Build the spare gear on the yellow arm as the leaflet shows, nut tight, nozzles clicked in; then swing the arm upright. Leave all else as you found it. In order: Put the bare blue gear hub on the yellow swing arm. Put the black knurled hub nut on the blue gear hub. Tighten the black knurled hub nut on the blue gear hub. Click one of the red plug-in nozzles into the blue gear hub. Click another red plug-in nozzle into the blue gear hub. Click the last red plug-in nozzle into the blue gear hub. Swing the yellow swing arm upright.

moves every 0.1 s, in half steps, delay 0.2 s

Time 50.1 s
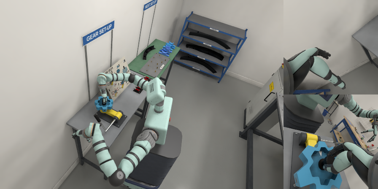C544 R461785510501600501513501401026t511521604i519557605m503562605e517754562 L440764401500600500597500475080t513510603i518411604m503411605e504740336

R501496498498566503500
R502496501498522503500
hold
hold
Rt504519494i498485495m501493498
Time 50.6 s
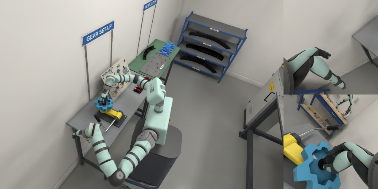C544 R461785509501600499452500412026t513521604i520557605m503561605e528763570 L440764401500600500597500475080t513510603i518411604m503411605e503740336

R502496501502496501500t501507499i499495499m500498500
R503496500502494501500t500499500i500501500m500501500
R504496501500486503500t500499500i500501500m500501500
R504498505500446503500t500499500i500501500m500502500
R504498505502404501500t500498500i500502500m500502500
R502498504500386500500t500493500i500506500m500505500
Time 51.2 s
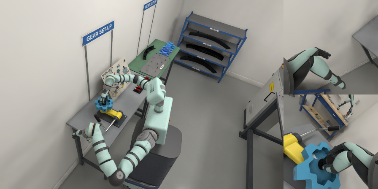C544 R461785510500600500462500408030t513519604i520560606m503564605e525761569 L440764401500600500597500475080t513510603i518411604m503411605e503740336

R499498504500384500500t500492500i499508500m500508500
R499496504500384500500t500494500i499505499m500505500
R500494503502382501500i498502499m500501500
R499494502502382501500m500497500
R499496502502384501500i499500500
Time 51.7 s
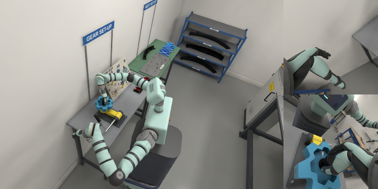C544 R461785511501600499555499416044t513512604i519567606m503571605e512748556 L440764401500600500597500475080t513510603i518411604m503411605e503740336

R499496502502384501500
R499496502503382502500m500499500
R499496502503382502500
R499496502502382501500
R500496500502382501500e509464491
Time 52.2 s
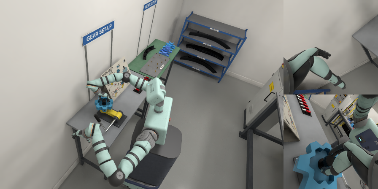C544 R459785511500600499597500523044t513511604i518567605m503568605e503726529 L440764401500600500597500475080t513510603i518411604m503411605e503740336

R501498498502382501500
R501498498500382503500
R502496497500384503500
R505496496499386502500
R505496496500384500500e534482563
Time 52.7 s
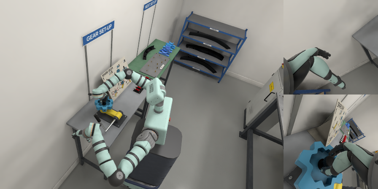C544 R458785510500600500520500598044t513511604i518567605m503568605e508716533 L440764401500600500597500475080t513510603i518411604m503411605e503740336

R505496496500384500500
R504498498497386500500
R506498499497386500500
R507498500497386500500
R509496501497386500500
